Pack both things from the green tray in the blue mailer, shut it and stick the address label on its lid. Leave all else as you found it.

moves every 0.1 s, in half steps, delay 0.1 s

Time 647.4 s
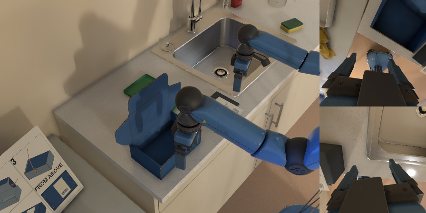C544 R576746529500600500542500591094e645695490 L515722421500600500542500591094e586689393

hold
R495494505502504502500
R484486514503508505500
R470476526507514509500
R458464536508522511500
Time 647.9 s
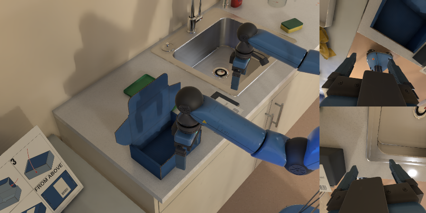C544 R572743532496600503547499588094e643694492 L515722421500600500542500591094e586689393

R451458543510526514500
R449456547512528516500
R449456545512528516500
R451454545512526516500
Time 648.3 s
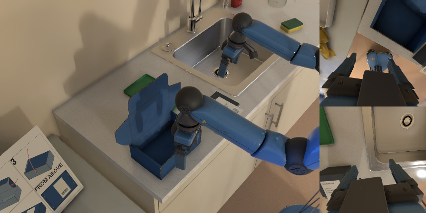C544 R561733542487598513565499576094e636690496 L515722421500600500542500591094e586689393

R458462538510522512500
R470472528507516509500
R484484516505510507500
R495494505
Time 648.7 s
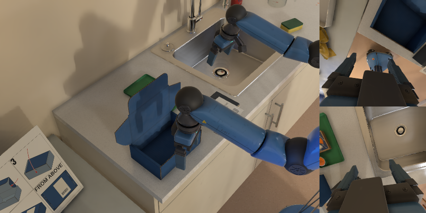C544 R554727549482596520575500567094e632687498 L515722421500600500542500591094e586689393

hold
hold
hold
B501500501
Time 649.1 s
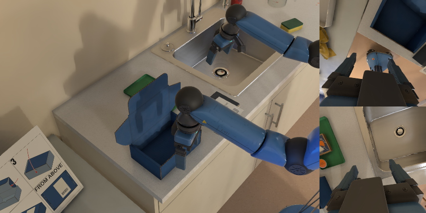C544 R553727549481596521575500566094e632688498 L515722421500600500542500591094e586689393

B505501503
B510503505
B514505507
B518506510
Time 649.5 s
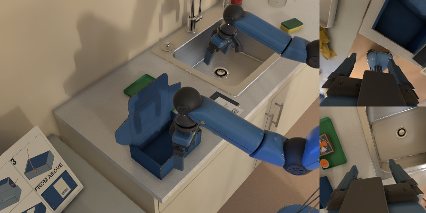C544 R548727548481596520574500568094e627688498 L512722419499600500540500591094e582689392

B522507513
B525508514
B527509515
B529510516
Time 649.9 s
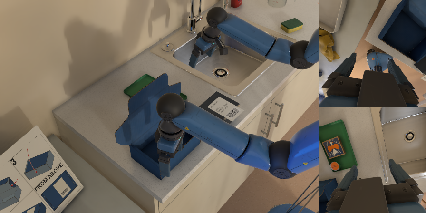C544 R531727544480596520571500571094e612688497 L500722414500600500536500593094e572689390

B530510517
B530510517
B530510517
B529510517
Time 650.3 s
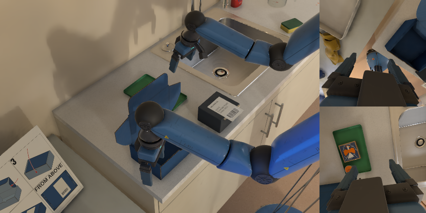C544 R510727537479596519567500574094e594688495 L486722406500600500531500595094e559689386

B527509516
B525508514
B522507512
B518506510
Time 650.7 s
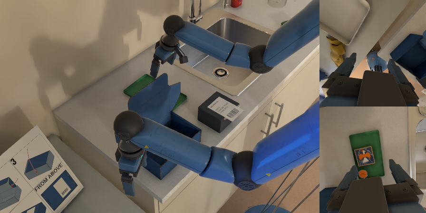C544 R492727531479596518564500577094e578688493 L474722399500600500527500596094e549689382

B514504508
B510503506
B505502503
hold
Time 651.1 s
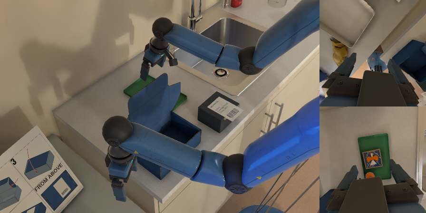C544 R485727528478596517562500578094e572688492 L470722396500600500525500597094e545689380

hold
R502514498498500498500
R499536496495500493500
R497558492492498489500
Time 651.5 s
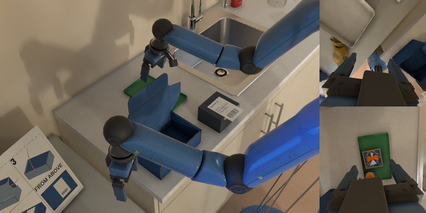C544 R486731528481597516562500578094e571687492 L471722396500600500525500597094e545689380

R498570488490498488500
R504562488491498491500
R505542491493500493500
R505518495497500495500
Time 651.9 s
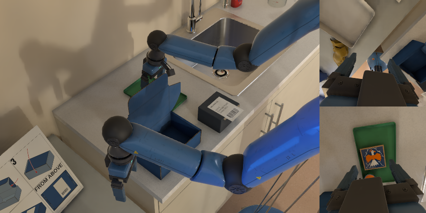C544 R486744526488599509561500579094e568685493 L470722396500600500525500597094e545689380

hold
hold
hold
R504514499
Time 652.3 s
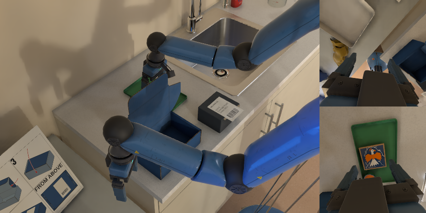C544 R486745525489599509561500579094e568684493 L470722396500600500525500597094e545689380

R508530497
R512538498
R514538498
R510532497
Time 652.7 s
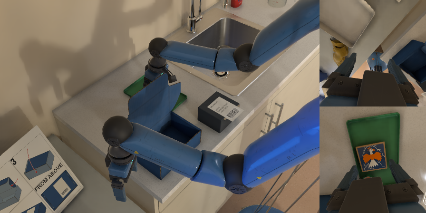C544 R489753525489599508561500579094e570686493 L470722396500600500525500597094e545689380

R504522499
R500518498
R500516498
R500510500
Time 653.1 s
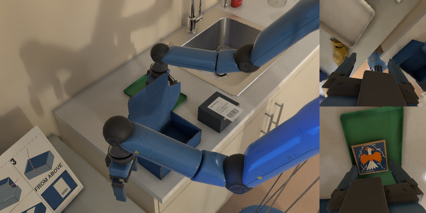C544 R489757524489599509561500579094e570686493 L470722396500600500525500597094e545689380

hold
hold
R502500500500500500460
R502500498500500500460
R500500498500500500460
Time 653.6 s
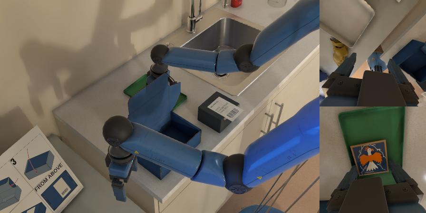C544 R489758525489599509561500579094e570686493 L470722396500600500525500597094e545689380

hold
R500498500
hold
R502500500500500500460
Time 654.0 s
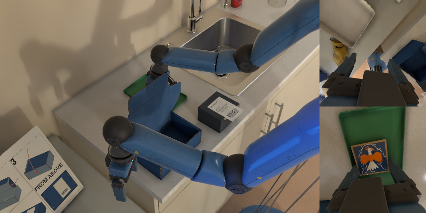C544 R489758524489599509561500579087e570686493 L470722396500600500525500597094e545689380

R500500500500500500490
R500500500500500500490
R500500500500500500490
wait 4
R500480500
R504462503
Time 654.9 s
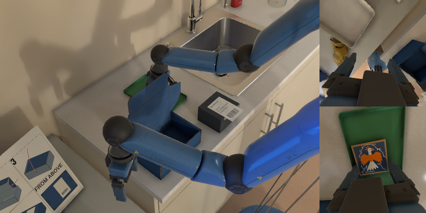C544 R489756524489599509561500579086e570686493 L470722396500600500525500597094e545689380

R523454507494498501500
R547454509490496501500
R570456502492498499500
R587460488
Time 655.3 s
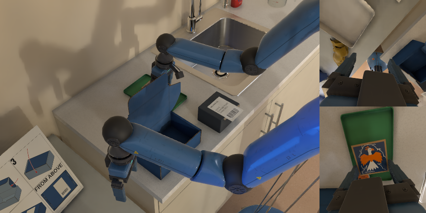C544 R499746526489599503560504580086e579691492 L470722396500600500525500597094e545689380

R590462467
R586464450500502498500
R582470439503504496500
R578474435503504496500
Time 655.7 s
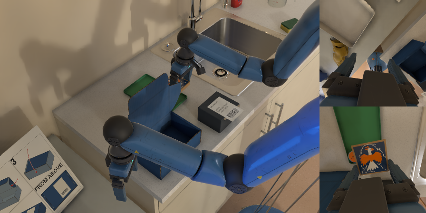C544 R518738516489599505561503579086e596699484 L470722396500600500525500597094e545689380

R577478430503504496500
R575484430
R564488422500504498500
R545490416502504498500
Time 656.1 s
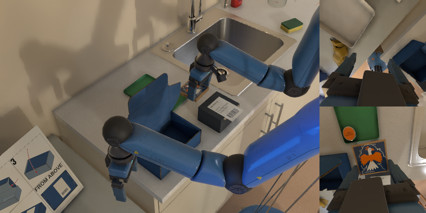C544 R534734501491599507563501577086e612702477 L470722396500600500525500597094e545689380

R505494410502504500500
R467498410
R442500413500502502500
R431500417500502502500
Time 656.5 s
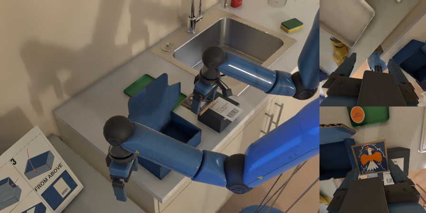C544 R530733481490599509565500576086e610702475 L471722396500600500525500597094e545689380

R427500421500502502500
R426500423500504502500
R426502423
R426504425500502500500
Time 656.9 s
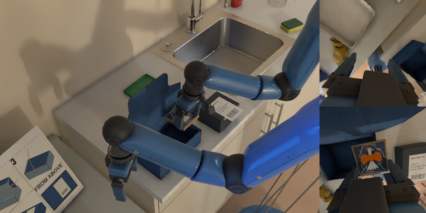C544 R514734464490599510567499574086e595699471 L470722396500600500525500597094e545689380

R426508425500504500500
R427512429498504502500
R444512443
R461508462
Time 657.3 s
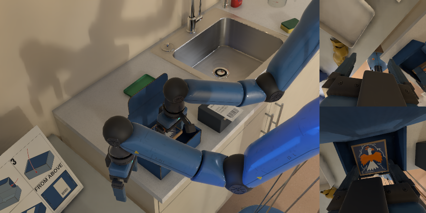C544 R499736449491599510569499573086e581693464 L470722396500600500525500597094e545689380

R481504481500502502500
R495500493
hold
hold
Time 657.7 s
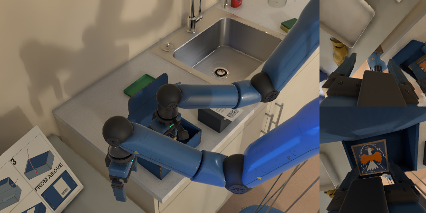C544 R497737447490599510569500572086e578692463 L470722396500600500525500597094e545689380

R497520504
R493544505
R493560507
R493564509
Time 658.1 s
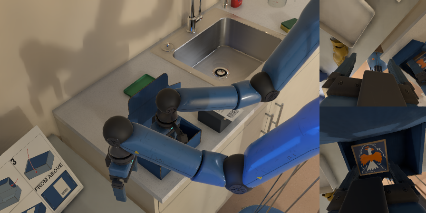C544 R496745448491599510569500572086e578692464 L470722396500600500525500597094e545689380

R495558507
R495546505
R497532504
R500522502500500502510
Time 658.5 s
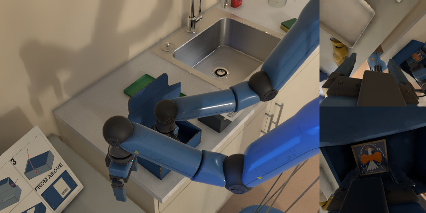C544 R495756449490599510569500572086e577691464 L470722396500600500525500597094e545689380

R500510500
hold
hold
hold
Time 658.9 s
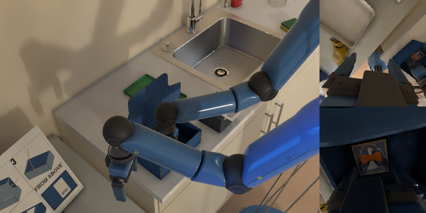C544 R494758449490599510569500572094e577691464 L470722396500600500525500597094e545689380

hold
R500484500
R500464500500500500474
R502442500500498500500
R504426503500496500500
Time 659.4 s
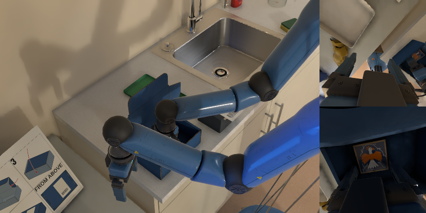C544 R494752449489599510569500572093e578692464 L470722396500600500525500597094e545689380

R515420520501490506500
R528422542505482511500
R538426556505480511500
R545430563505482511500
